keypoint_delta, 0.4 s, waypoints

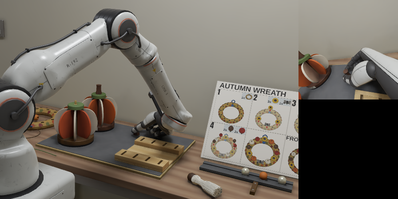R -19 524 1397, -72 58 39, 47 -1 88, 4, tips 22 50 177, 27 88 179, 5 62 105, -14 57 94, -31 56 85. Base. Camera 1365, 1 27 96, 100 -5 0

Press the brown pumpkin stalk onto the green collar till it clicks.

R487477498500500497495500490t502514495i499485495m503499494r500500495l501501495 B500500500
